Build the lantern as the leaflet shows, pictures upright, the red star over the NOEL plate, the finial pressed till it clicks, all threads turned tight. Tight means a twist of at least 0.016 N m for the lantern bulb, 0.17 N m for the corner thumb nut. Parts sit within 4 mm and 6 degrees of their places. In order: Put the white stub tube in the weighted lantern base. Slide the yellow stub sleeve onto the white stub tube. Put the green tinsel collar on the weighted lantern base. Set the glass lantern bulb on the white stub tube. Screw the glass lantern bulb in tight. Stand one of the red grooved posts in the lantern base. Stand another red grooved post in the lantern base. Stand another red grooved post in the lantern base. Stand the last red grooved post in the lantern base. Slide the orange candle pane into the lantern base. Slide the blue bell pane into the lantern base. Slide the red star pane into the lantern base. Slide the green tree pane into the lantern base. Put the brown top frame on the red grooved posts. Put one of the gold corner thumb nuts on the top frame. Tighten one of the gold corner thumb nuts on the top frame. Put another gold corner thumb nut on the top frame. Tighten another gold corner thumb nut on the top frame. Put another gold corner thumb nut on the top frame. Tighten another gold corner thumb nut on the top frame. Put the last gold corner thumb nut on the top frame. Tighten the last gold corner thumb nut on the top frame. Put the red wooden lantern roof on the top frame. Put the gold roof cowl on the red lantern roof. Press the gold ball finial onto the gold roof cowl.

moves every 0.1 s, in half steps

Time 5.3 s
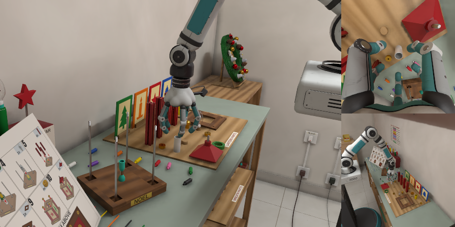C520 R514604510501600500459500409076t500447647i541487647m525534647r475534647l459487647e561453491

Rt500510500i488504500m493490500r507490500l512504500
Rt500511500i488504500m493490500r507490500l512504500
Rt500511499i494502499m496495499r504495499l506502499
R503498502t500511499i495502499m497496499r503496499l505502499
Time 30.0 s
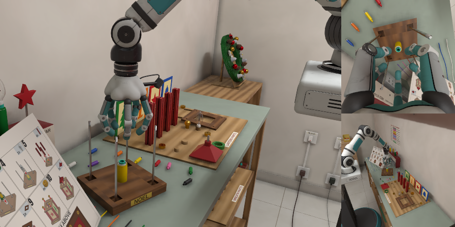C520 R477580451500600500462500408059t500462646i536489647m522530647r478530647l464488647e556452459

R575436573
R588484586498502499500
R592524588498502499500
R592546588498502499500
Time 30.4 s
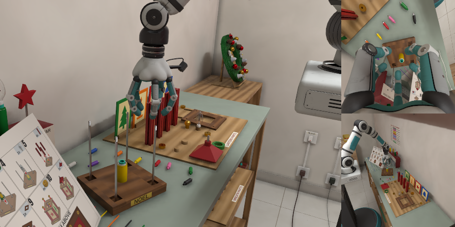C520 R494575468500600499460499408059t500462646i536488647m522530647r478530647l464488647e568441467

R592548588500502500500
R594546588500502500500
R594544588500504500500
R593544589
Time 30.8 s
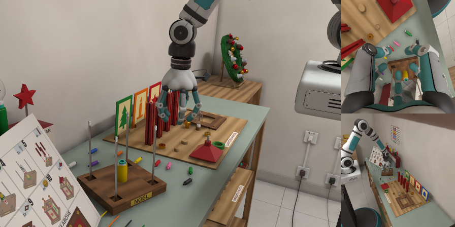C520 R514585486499600498458498409059t500462646i536488647m522530647r478530647l464488647e572439476

R593544589500502500500
R594542588500502500500
R594542588500502500500
R592542588500502500500
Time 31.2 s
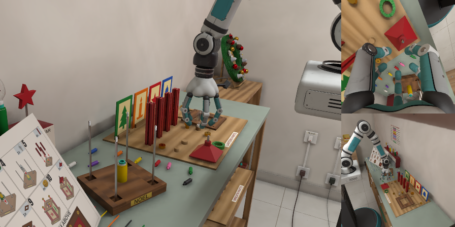C520 R534595505499600497457497410059t500462646i536488647m522530647r478530647l464488647e574440488

R590546587
R585558580502502501500
R571568569502502501500
R546566544
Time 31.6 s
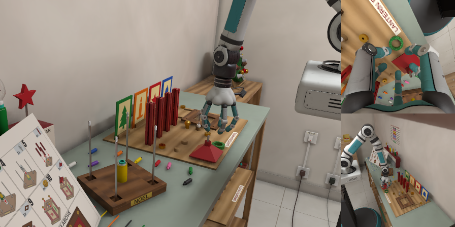C520 R551607521498600496456496410059t500462646i536488647m522530647r478530647l464488647e575447505

R523556521
R509532505
hold
hold
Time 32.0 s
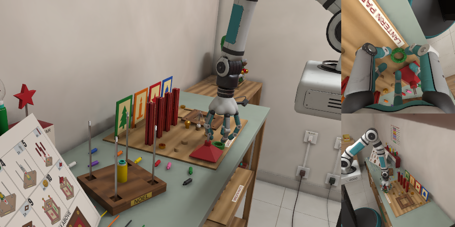C520 R554615524499600497456496410059t500462646i536488647m522530647r478530647l464488647e573453510

R501498498500502500500
hold
R500498500500500500500
hold
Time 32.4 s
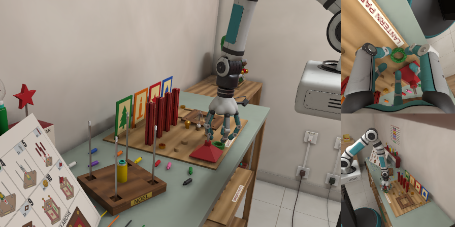C520 R554615524499600497455497411059t500462646i536488647m522530647r478530647l464488647e573453510

hold
hold
hold
hold
R501500498
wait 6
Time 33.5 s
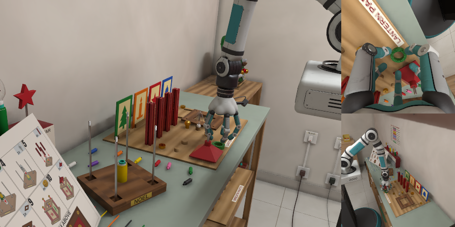C520 R554615524499600497455497411059t500462646i536488647m522530647r478530647l464488647e572453510

R503516499500496500500
R503534499500494500500
R502540501
R502532501500498500500
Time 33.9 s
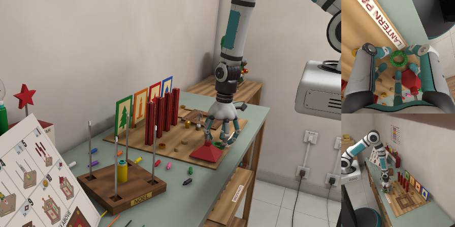C520 R554621524499600497458497409059t500462646i536488647m522530647r478530647l464488647e569458513

R503518499
hold
hold
Rt500501501i499500500m499498500r501499500l502501500
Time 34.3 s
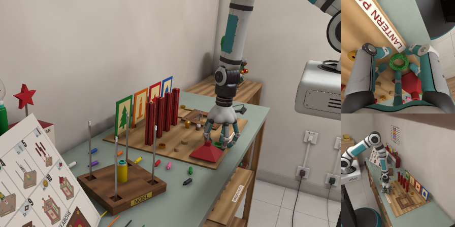C520 R554623524499600497458497409059t500463646i536488647m522530647r478530647l464488647e568460514

Rt500504500i495502500m497496500r503496500l505502500
R501500498t500508500i492503500m495493500r505493500l508503500
Rt500511500i490503500m497496500r506492500
Rt500505500i495501500m497496500r503496500l505501500
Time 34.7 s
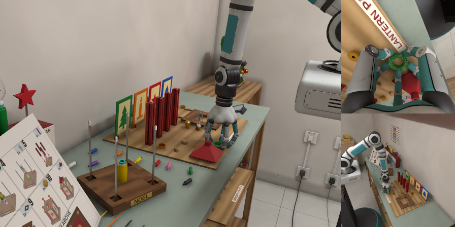C520 R554623524499600497458497409046t500469646i529491647m518525647r482525647l470491647e568460514

Rt500504500i499500500m497496500
Rt500503498i494502497m496495497r504494497l506502497
R503496499t500507497i488504495m493490495r507490495l511504495
R501474498t500511495i484506492m491487492r510486492l516505492
R498446496
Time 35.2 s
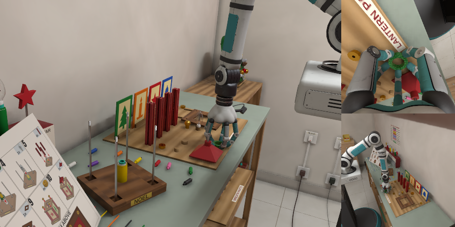C520 R554621524499600497458497409042t500471646i528491646m517524646r483523646l472491646e569458513

R483418482i485505493m491488494l514505494
R466404463
R444408445500502500500m492488494
R429424429
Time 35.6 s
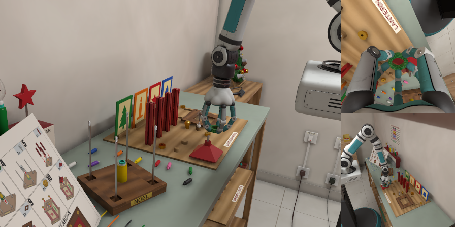C520 R547603517499600497458497409042t500471646i527491646m517523646r483523646l472491646e575444499

R418440420500502500500
R414452415
R412458414497504501500
R412458414
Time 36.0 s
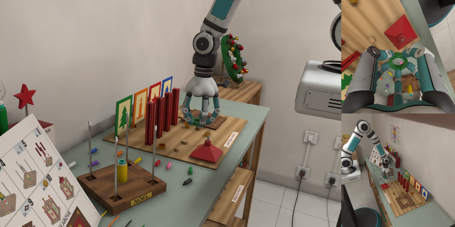C520 R531593502499600498457498410042t500471646i527491646m517523646r483523646l472491646e574439484

R414458415
R414458415499502502500
R414456415499504502500
R413454417
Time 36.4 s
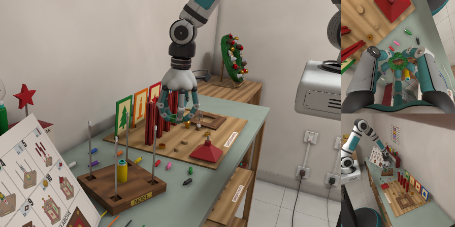C520 R509583481499600498454498411042t500471646i527491646m517523646r483523646l472491646e571439473

R414450418497502501500
R416450419497502501500
R414456418497504501500
R416472419
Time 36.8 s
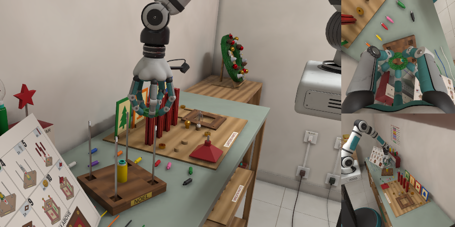C520 R492574466499600497453497412042t500471646i527491646m517523646r483523646l472491646e567442465

R422514425500502500500
R434560435
R459594459499502502500
R484606483
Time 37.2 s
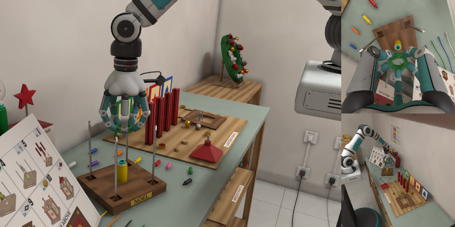C520 R475583450500600498451498413042t500471646i527491646m517523646r483523646l472491646e554455459

R500590500
R505564503i486506494r508487494l514506494
R503532502
hold
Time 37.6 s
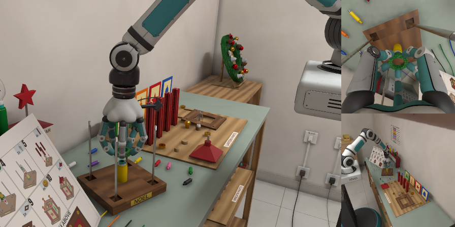C520 R475598449499600497451497413042t500471646i528491646m517523646r483523646l472491646e548463458

hold
hold
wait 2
R502498504
hold
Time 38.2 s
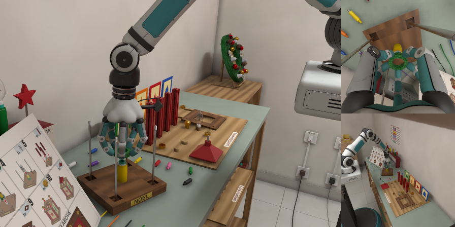C520 R475598450499600497451497413042t500471646i528491646m517523646r483523646l472491646e548463458

hold
hold
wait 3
R503514502
R504530500
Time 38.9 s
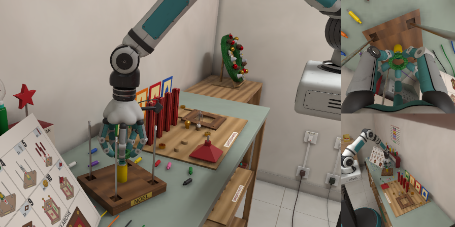C520 R475600450499600497451497413042t500471646i528491646m517523646r483523646l472491646e548464458

R504532500
R504520500
R503510502
R502504501
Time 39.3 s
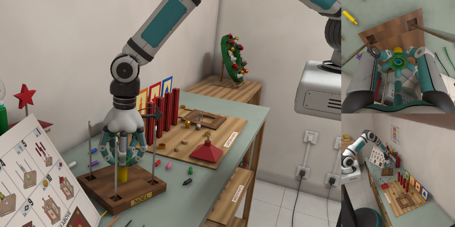C520 R475605450499600497451497413042t500471646i528491646m517523646r483523646l472491646e546467458

R502504501
R504508500
Rm493487494l514507494
hold
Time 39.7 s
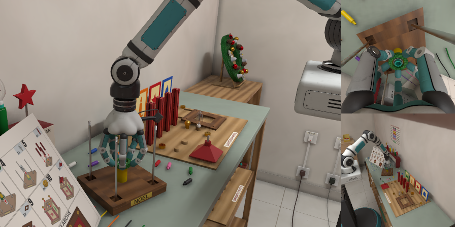C520 R475606450499600497451497413042t500471646i528491646m517523646r483523646l472491646e545468458

R502498501
hold
hold
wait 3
R502518501
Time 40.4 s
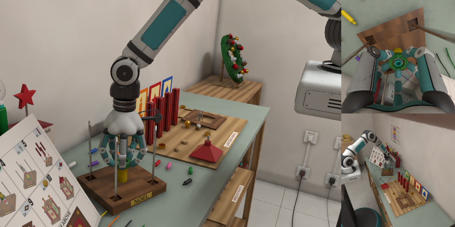C520 R475606450499600497451497413042t500471646i528491646m517523646r483523646l472491646e545468458

R502540501
R502546501503500499500
R502538501
R503530499
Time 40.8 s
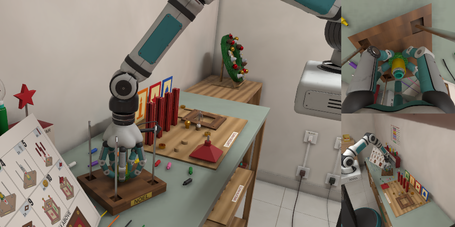C520 R475615450499600499451498413042t500471646i528491646m517523646r483523646l472491646e542475457

R503522502
R503512502
hold
Rm492488494l514505493
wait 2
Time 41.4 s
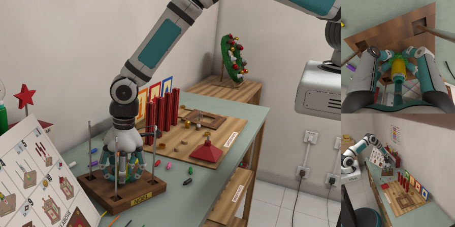C520 R475618450499600499451498413043t500471646i528491646m518524646r483524646l472491646e541477457

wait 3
Rt500505498i493503497m496494497r504493497l507503497
Rt500501500i499500500m500499500r500499500l501500500
Rt500499500i501500500m500501500r500501500l499500500
Rt500499500i501500500
Rt500499500i501500500m501500500r499500500l499500500
Rt500498500i501500500m501500500r499500500
Rt500494500i505498500m503504500r497504500l495498500
R504496500t500491500i509497500m505506500r495507500l492497500
R504474500t500490500i510497500m504505500r494507499l491497500
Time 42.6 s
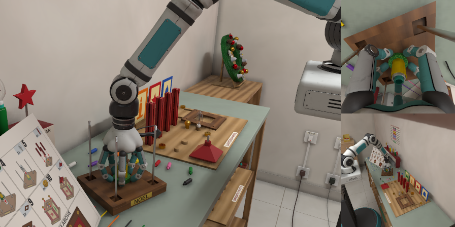C520 R475618450499600499451498413053t500466646i532489646m520528647r480528647l467489646e541477457

R502442501t500494500i506498500m502503500r497504499l495498500
R502408501t500499500i501500500r499501500l499500500
R504384500t500502501
R504372500r501499501
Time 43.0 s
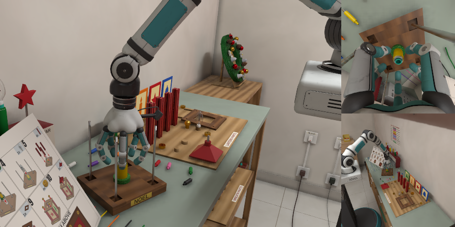C520 R475601450498600498451498413062t500461646i537488646m522531647r477532646l463488646e547465458

R504372505i499501500l501500500
R515378525
R528390550
R544418578501502498500
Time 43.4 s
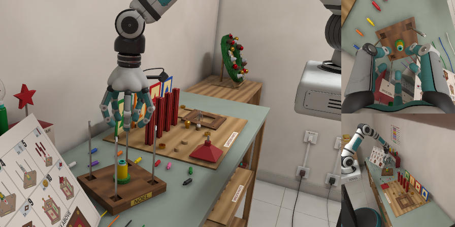C520 R478575455498600498451498413060t500462647i537489646m522531647r478531647l464488646e559449461

R556448597
R561486607501502498500
R562514610500504500500
R562530610
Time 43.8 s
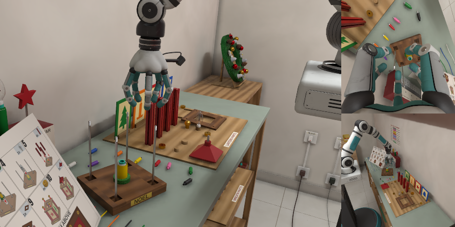C520 R490571477499600499449498414060t500462647i537489646m522531647r478531647l464488646e568441470

R562532610501504498500
R564532611
R563528613
R563526613503502499500
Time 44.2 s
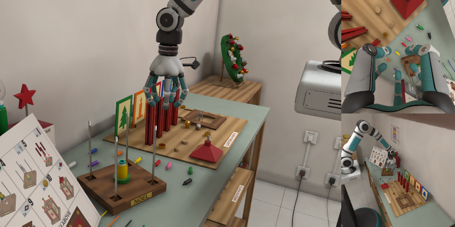C520 R502577497499600498447498415060t500462647i537489646m522531647r478531647l464488646e571440481

R564526611503504499500
R564526611
R564526611502504501500
R564526611503504499500
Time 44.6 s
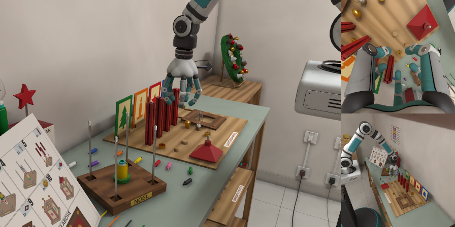C520 R515583521499600499446499416060t500462647i537489646m522531647r478531647l464488646e574442493

R564526611501504498500
R561524612
R561522612503502499500
R561522607503504499500
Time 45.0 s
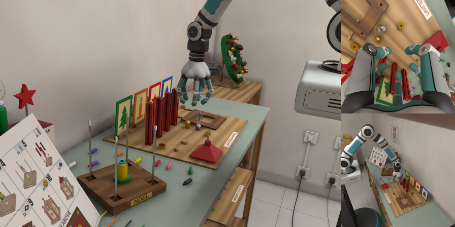C520 R530589548500600499444499417060t500462647i537489646m522531647r478531647l464488646e577446506

R555522599
R537530567
R520538533
R506528509
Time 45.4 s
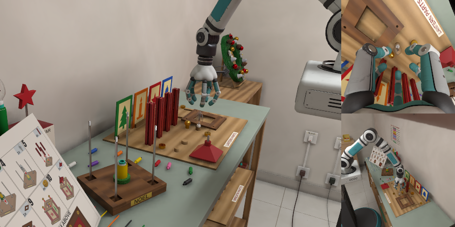C520 R539596563500600499443499418060t500462647i537489646m522531647r478531647l464488646e579452516

hold
hold
hold
hold
